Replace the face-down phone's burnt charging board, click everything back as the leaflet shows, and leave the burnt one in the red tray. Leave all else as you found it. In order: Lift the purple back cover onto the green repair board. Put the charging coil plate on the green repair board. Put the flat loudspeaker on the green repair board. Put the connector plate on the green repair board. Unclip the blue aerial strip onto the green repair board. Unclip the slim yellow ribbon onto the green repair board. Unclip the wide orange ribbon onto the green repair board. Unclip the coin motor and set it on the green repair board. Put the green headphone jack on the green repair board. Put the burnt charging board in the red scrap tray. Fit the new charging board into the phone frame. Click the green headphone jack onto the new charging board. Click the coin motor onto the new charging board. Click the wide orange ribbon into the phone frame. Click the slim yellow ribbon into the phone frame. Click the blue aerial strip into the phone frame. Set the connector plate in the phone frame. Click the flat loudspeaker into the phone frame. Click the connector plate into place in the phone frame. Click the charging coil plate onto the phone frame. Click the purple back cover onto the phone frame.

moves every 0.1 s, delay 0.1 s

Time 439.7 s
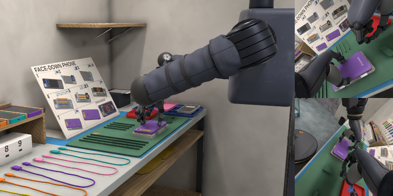C512 R513593645500600500459500409000t517540606i519551607m507544569r490541561l478540555e597556668 L504599612500600500591500459054t515488624i523419626m506419626r490460566l479461560e499551525

hold
hold
L500505499
L500508499e500500500
L500512499
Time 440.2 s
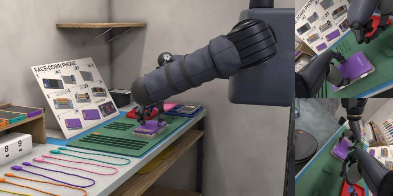C512 R513593645500600500459500409000t517540606i519551607m507544569r490541561l478540555e597556668 L504599612499600501591501459054t514488624i523419625m506419625r490460566l479461560e499551525

L500516499t501500501
L500516499i501500500
Lm501499501
L500512499t502500501
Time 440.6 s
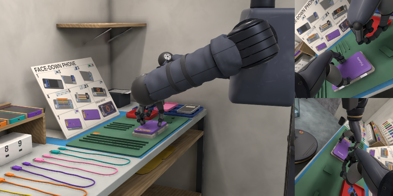C512 R513593644500600500459500409000t517540606i519551607m507544569r490541561l478540555e597556668 L504599612500600501591501459054t514488624i523419625m506419625r490460566l479461560e499551525

L500508499
L500505499
L500502499
hold
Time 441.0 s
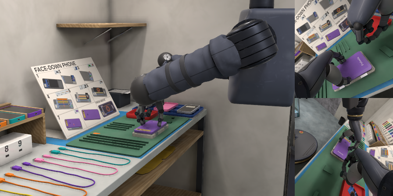C512 R513593645500600500459500409000t517540606i519551607m507544569r490541561l478540555e597556668 L504599612500600500591500459054t515487625i524419625m507419625r490460566l479461560e499551525

L500502500m500498501
hold
hold
Lt501501500
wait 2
Lm500498500
L500502500500501500500t501501499
hold
L500501499500502500500m500498500
